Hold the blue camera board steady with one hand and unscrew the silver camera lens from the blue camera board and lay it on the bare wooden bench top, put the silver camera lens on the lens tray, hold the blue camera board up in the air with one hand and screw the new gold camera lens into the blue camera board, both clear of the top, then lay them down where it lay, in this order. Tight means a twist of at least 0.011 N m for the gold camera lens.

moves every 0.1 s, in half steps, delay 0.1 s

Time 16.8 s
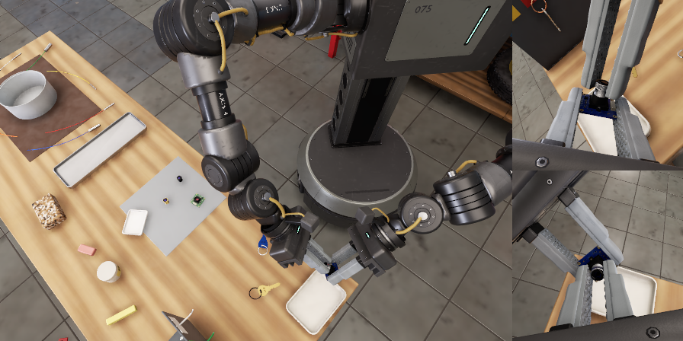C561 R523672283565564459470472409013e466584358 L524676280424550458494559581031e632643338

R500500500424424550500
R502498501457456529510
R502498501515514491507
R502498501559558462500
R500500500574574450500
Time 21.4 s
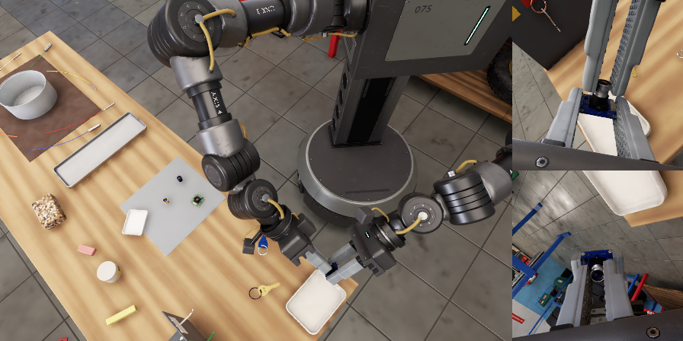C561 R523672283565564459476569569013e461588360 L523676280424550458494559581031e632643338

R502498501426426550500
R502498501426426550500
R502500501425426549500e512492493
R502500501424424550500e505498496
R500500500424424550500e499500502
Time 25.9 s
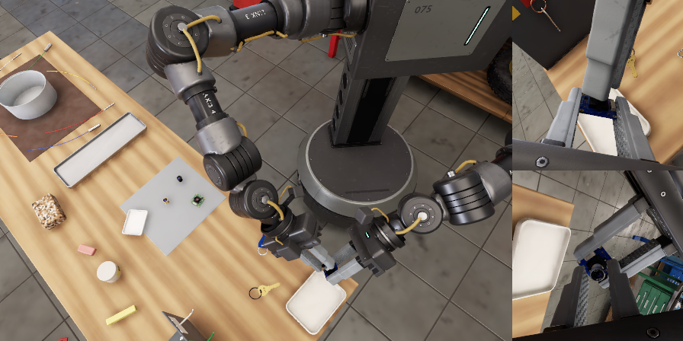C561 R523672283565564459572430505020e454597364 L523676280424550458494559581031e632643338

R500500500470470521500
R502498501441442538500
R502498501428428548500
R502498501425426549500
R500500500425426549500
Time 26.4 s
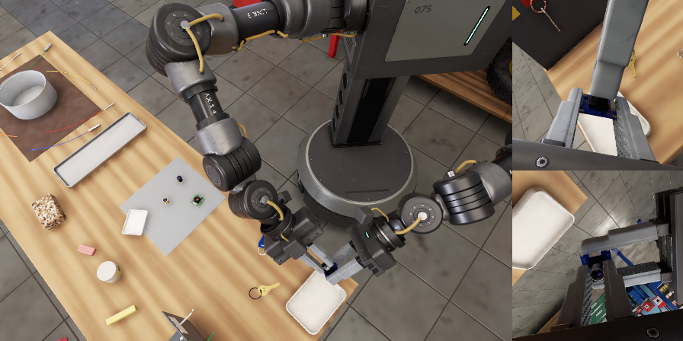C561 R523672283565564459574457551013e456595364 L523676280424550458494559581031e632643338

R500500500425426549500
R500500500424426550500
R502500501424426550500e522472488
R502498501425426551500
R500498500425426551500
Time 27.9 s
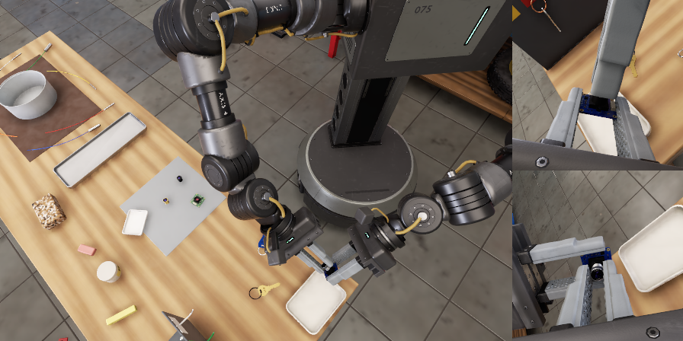C561 R523672283565564459425549456013e466584358 L523676280424550458494559581031e632643338

R500500500425424549500e503498499
R500500500425426549500e503498499
R500498500424426550500e499500502
R502498501424426550500e501498498
R502500501424424550500e500500500
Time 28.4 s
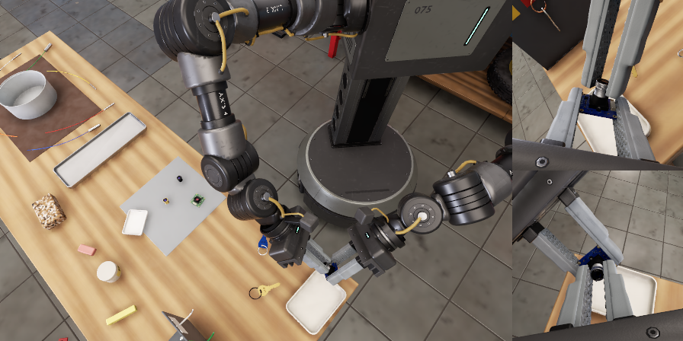C561 R523672283565564459478465409013e466584358 L523676280424550458494559581031e632643338

R502500501435434544510
R500500500485484509507
R500498500539540473500
R499500502569568454500
R500500500575574451500
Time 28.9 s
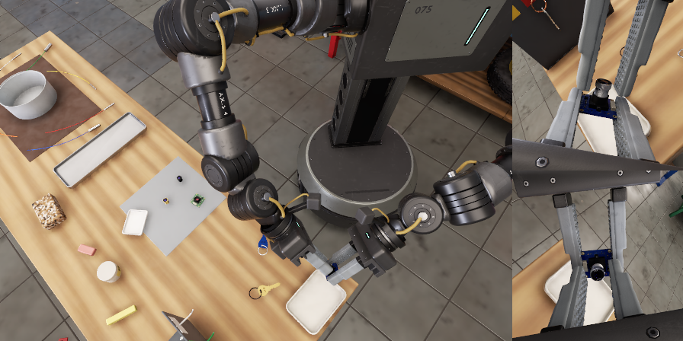C561 R523672283565564459509440421020e466584358 L524676280424550458494559581031e632643338

R500500500576574450500
R500500500576576450500
R502500501576576450500
R502498501575574451500
R500498500575574451500
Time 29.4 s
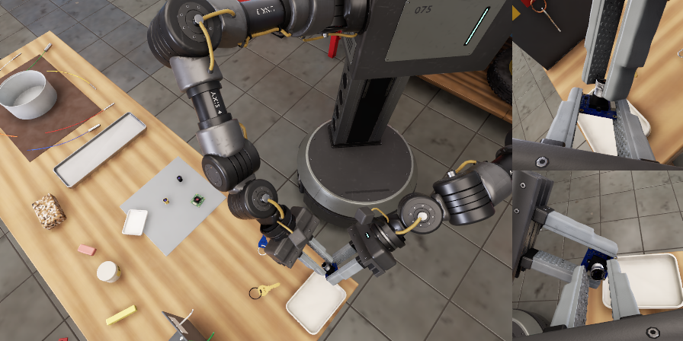C561 R523672283565564459439512421020e460589361 L523676280424550458494559581031e632643338

R500500500576576450500
R500500500575574451500
R500500500576574450500
R500500500575574451500
R500500500575574451500e492510504
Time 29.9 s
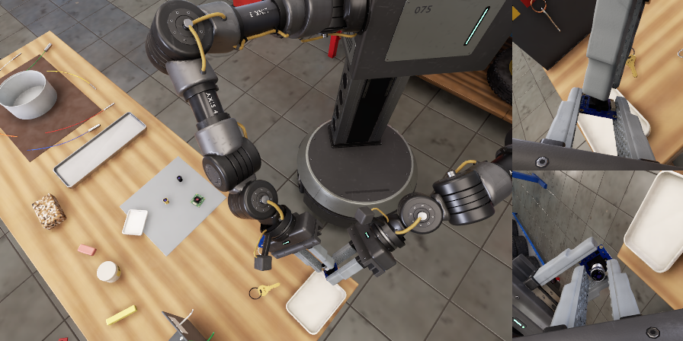C561 R523672283566564460431572501020e456594363 L523676280424550458494559581031e632643338

R502500501575574451500
R502498501575574451500e499500502
R500498500576576450500
R500500500576576450500e503494499
R500500500575574451500
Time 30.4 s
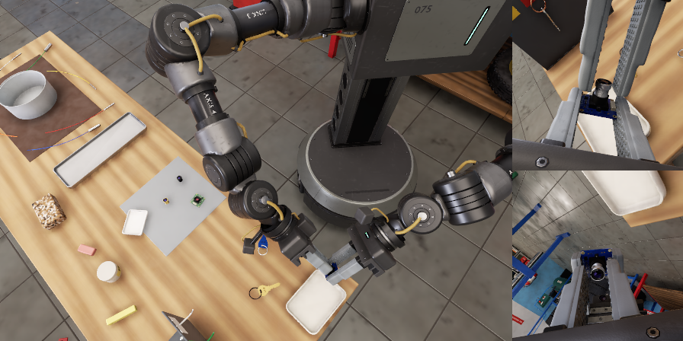C561 R523672283565564459492559580020e455597364 L523677280424550458494559581031e632643338

R502498501575574451500e503494499
R500500500574574450500
R500500500574574450500e500500500
R499500502576574450500
R502498501576574450500e504492498
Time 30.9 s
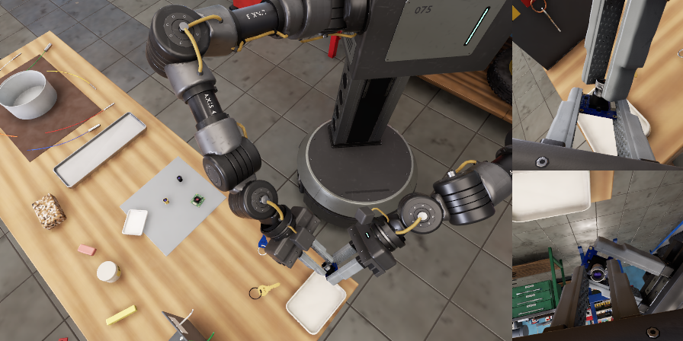C561 R523672283565564459561487578020e455597364 L523676280424550458494559581031e632643338

R500500500575574451500
R500498500571570454500
R500500500546546470500
R500500500518518488500
hold
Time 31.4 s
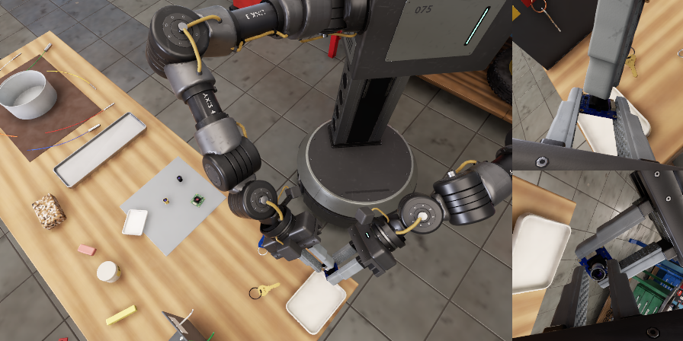C561 R523672283565564459573433512020e454597365 L523676280424550458494559581031e632643338

hold
hold
R502500501500500500490
hold
hold
hold
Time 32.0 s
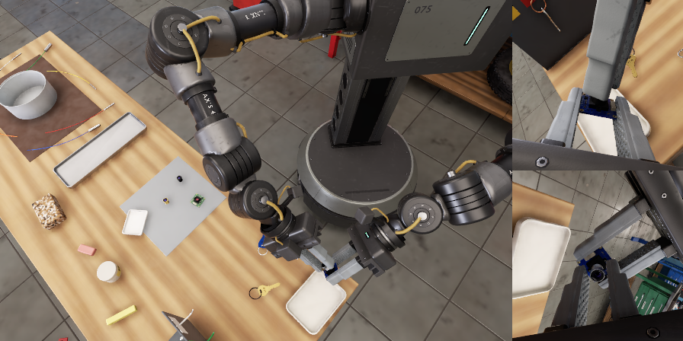C561 R523672283565564459572431507014e454598364 L523676280424550458494559581031e632643338

R499498502
R499498502500500500496
R500500500483484511500
R500500500454454530500
R500498500433434544500
R502498501426426550500
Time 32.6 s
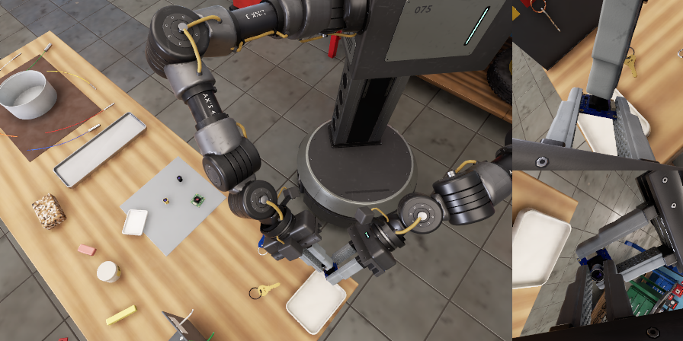C561 R523672283566563459575440527013e455597364 L523676280424550458494559581031e632643338

R502498501424426550500
R502500501424424550500
R500500500424426550500e519474489
R500498500424426550500
R502498501424426550500
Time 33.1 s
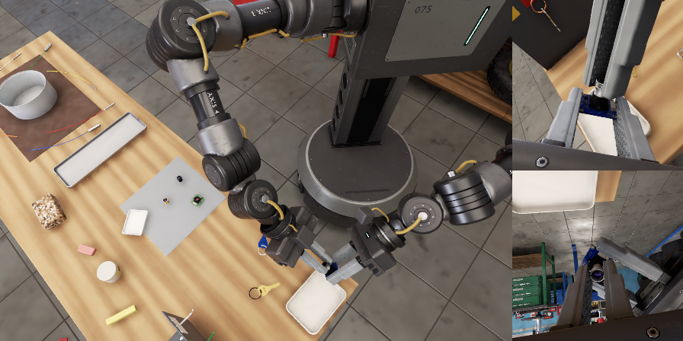C561 R523672283566564459544512589013e459591362 L523676280424550458494559581031e632643338

R502498501424426550500
R502500501425426549500
R500500500426426550500
R500500500424424550500
R502498501424424550500
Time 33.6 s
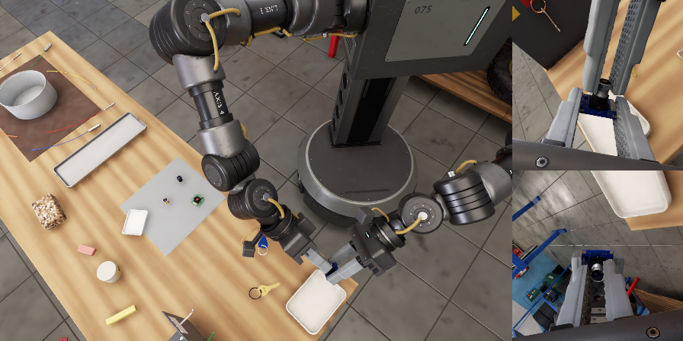C561 R523672283565564459469572562013e464586359 L523676280424550458494559581031e632643338

R502500501424426550500e512490493
R502498501424426550500e504496498
R499500502424424550500e499500502
R499500502425424549500e496502502
R500500500425426549500e500500500
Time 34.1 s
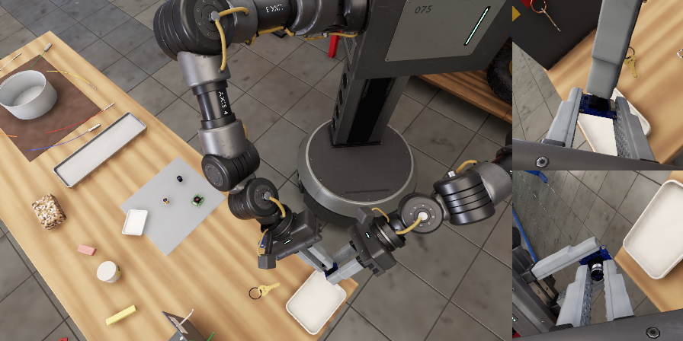C561 R523672283565564459425564481013e466583358 L523676280424550458494559581031e632643338

R502500501424426550500e497502501
R502500501424426550500
R502498501426426550500e500500500
R500500500426426550500e500500500
R500500500425424549500e496502502
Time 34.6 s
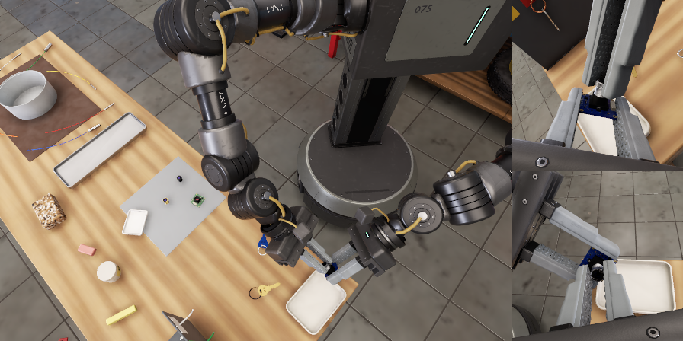C561 R523672283565564459457486411013e467583358 L523676280424550458494559581031e632643338

R499500502424424550500e503498499
R502500501424426550500e502498501
R502498501457458529510
R502498501515514491507
R500500500560558460500
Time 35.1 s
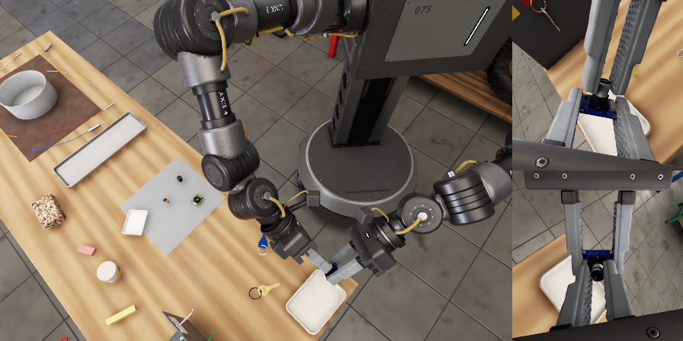C561 R523672283565564459525431432013e466583358 L523676280424550458494559581031e632643338

R500500500574574450500
R497500501575574451500
R500500500575574451500
R502498501576576450500
R502498501576576450500
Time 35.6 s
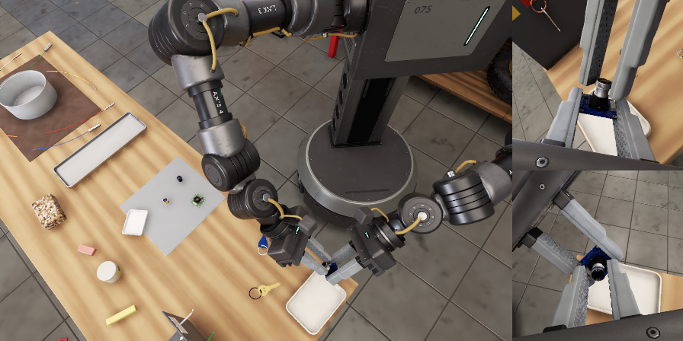C561 R523672284565564460465479409020e462588360 L523676280424550458494559581031e632643338

R500500500574574450500
R500500500575574451500
R500500500576574450500
R500498500575576451500
R500500500575576451500
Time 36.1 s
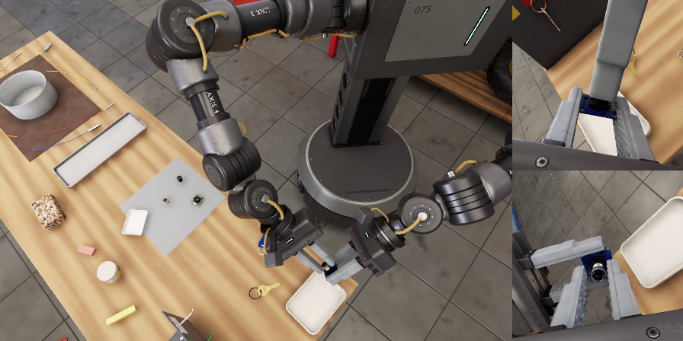C561 R523672283566564460425560472020e457593363 L523676280424550458494559581031e632643338

R500498500574574450500
R500500500575574449500e497506501
R500500500576576450500
R503498499576574450500e501498498
R502500501576574450500
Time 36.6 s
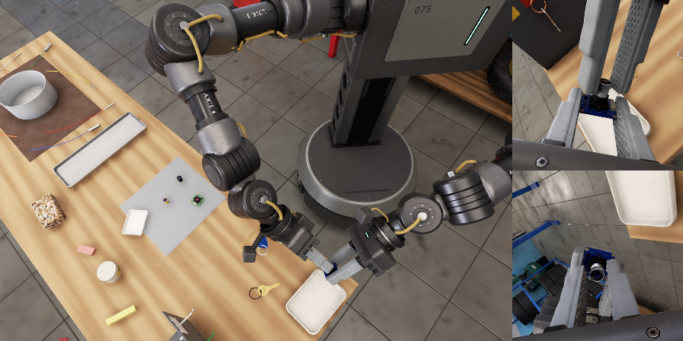C561 R523672283565564459468572562020e455596364 L523676280424550458494559581031e632643338

R500498500575574451500e500500500
R499500502575574451500e503496499
R502500501576574450500e504494498
R502498501576576450500
R500500500576576450500e500500500
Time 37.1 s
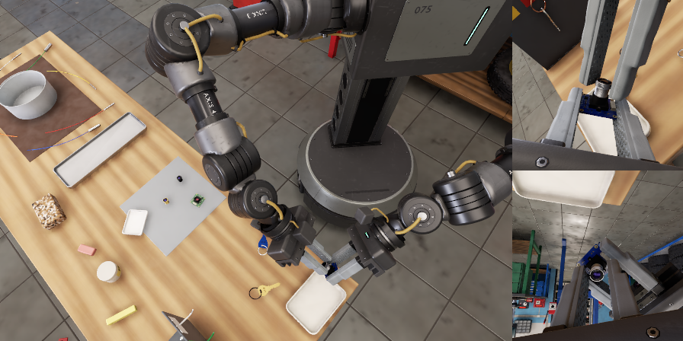C561 R523672284566564459544512589020e455596364 L523677280424550458494559581031e632643338

R500500500575574451500
R500498500575574451500e505494496
R500500500576574450500
R502500501560558460500
R500500500530532479500
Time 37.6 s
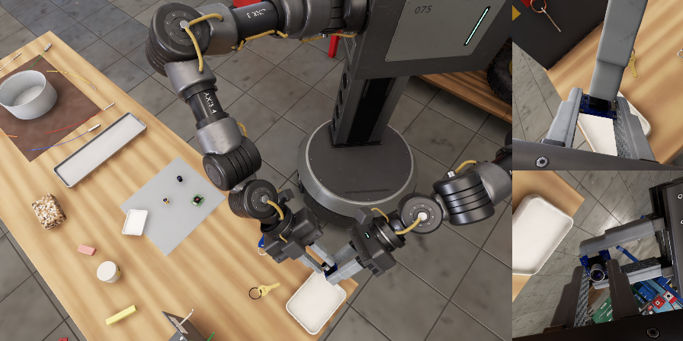C561 R523672283565564459575440526020e455596364 L523676280424550458494559581031e632643338

hold
R502498501500500500500
R502500501
R500500500500500500489
hold
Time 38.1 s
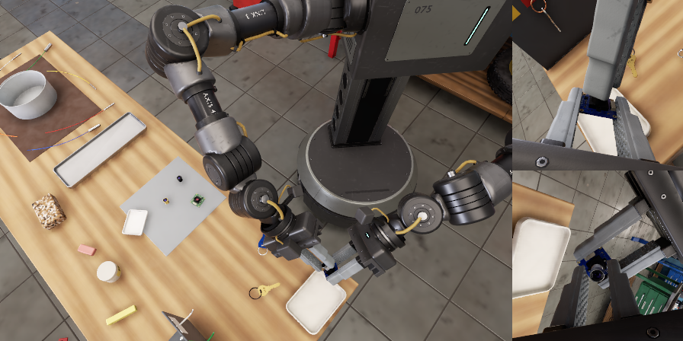C561 R523672284565564459572431507020e454597365 L523676280424550458494559581031e632643338

R500498500495494504500
R502498501470470521500
R502500501441442538500
R502500501429428546500
R500500500425426549500
